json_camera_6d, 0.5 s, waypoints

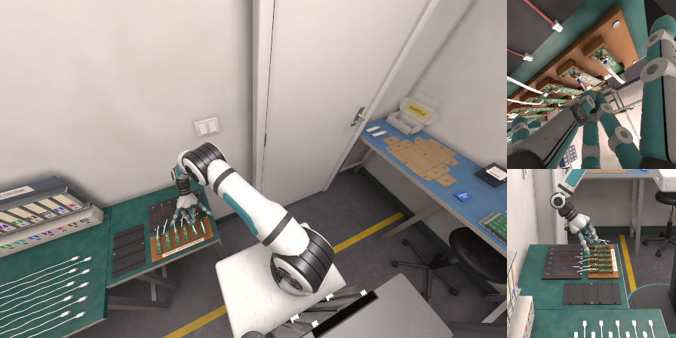R -311 268 896, 16 97 17, 29 11 -95, 0, tips 0 -5 150, 99 -32 140, 6 5 151, -6 5 151, -99 -32 140. Base. Camera 1731, 0 -63 -77
{"arm": {"position": [-0.311, 0.268, 0.896], "rotation": [0.944, -0.197, 0.265, 0.290, 0.115, -0.950], "gripper": 0.000, "thumb": [0.000, -0.005, 0.150], "index": [0.099, -0.032, 0.140], "middle": [0.006, 0.005, 0.151], "ring": [-0.006, 0.005, 0.151], "little": [-0.099, -0.032, 0.140]}, "base": [0.000, 0.000, 0.000]}

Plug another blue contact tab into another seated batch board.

{"arm": {"position": [-0.315, 0.268, 0.898], "rotation": [0.947, -0.225, 0.230, 0.259, 0.106, -0.960], "gripper": 0.000, "thumb": [0.000, 0.005, 0.145], "index": [0.104, -0.033, 0.137], "middle": [-0.002, -0.002, 0.147], "ring": [0.001, -0.001, 0.147], "little": [-0.104, -0.034, 0.137]}, "base": [0.000, 0.000, 0.000]}
